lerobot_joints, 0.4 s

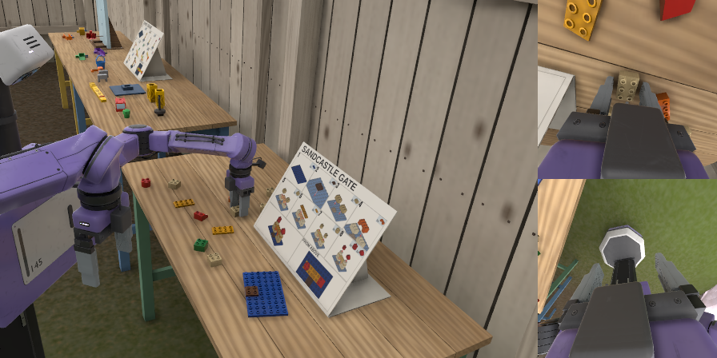R joints 152 40 68 116 -5 -110 103, 341 -109 1011, 0 0 -100, 0 -100 0, 94. L joints 126 107 58 107 -59 -117 -89, 366 545 760, 0 0 -100, -76 65 0, 48. Torso joints 574. Base. Camera 779 -699 1551, -22 86 -46, 96 28 6
{"right_j1.pos": 151.5, "right_j2.pos": 39.8, "right_j3.pos": 67.9, "right_j4.pos": 116.5, "right_j5.pos": -5.4, "right_j6.pos": -109.9, "right_j7.pos": 102.8, "right_grip.pos": 100, "left_j1.pos": 126.4, "left_j2.pos": 107.0, "left_j3.pos": 57.6, "left_j4.pos": 107.1, "left_j5.pos": -59.3, "left_j6.pos": -117.3, "left_j7.pos": -88.7, "left_grip.pos": 52, "t1.pos": 573.7, "forward.pos": 0.0, "left.pos": 0.0, "turn_left.pos": 0.0}

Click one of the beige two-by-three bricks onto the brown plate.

{"right_j1.pos": 151.5, "right_j2.pos": 39.8, "right_j3.pos": 67.9, "right_j4.pos": 116.5, "right_j5.pos": -5.4, "right_j6.pos": -109.9, "right_j7.pos": 102.8, "right_grip.pos": 100, "left_j1.pos": 126.5, "left_j2.pos": 106.9, "left_j3.pos": 57.4, "left_j4.pos": 107.0, "left_j5.pos": -59.4, "left_j6.pos": -117.0, "left_j7.pos": -88.8, "left_grip.pos": 9, "t1.pos": 573.7, "forward.pos": 0.0, "left.pos": 0.0, "turn_left.pos": 0.0}
